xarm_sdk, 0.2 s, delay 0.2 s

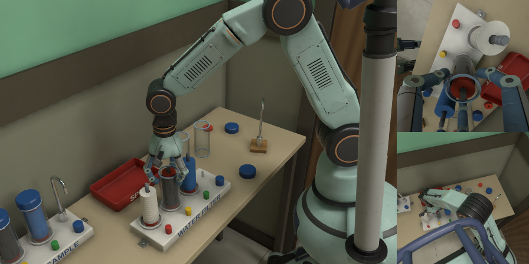R 410 134 956, -1 0 -100, 93 -36 -1, 57, tips 0 -36 147, 31 18 146, -32 18 147. Base. Camera 66 868 1619, 27 -80 -54, -95 -31 -2
arm.set_servo_cartesian([409.6, 134.1, 956.0, -179.7, 0.3, 68.7])
arm.set_gripper_position(339)
arm.move_thumb(0.0, -35.9, 146.9)
arm.move_index(31.3, 18.4, 146.5)
arm.move_middle(-31.7, 18.5, 146.7)
base.move(0.0, 0.0, 0.0)

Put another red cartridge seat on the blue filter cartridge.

arm.set_servo_cartesian([409.4, 132.7, 984.5, -179.7, 0.3, 68.7])
arm.set_gripper_position(421)
arm.move_thumb(0.0, -43.9, 146.9)
arm.move_index(37.5, 21.9, 146.5)
arm.move_middle(-37.4, 21.3, 146.7)
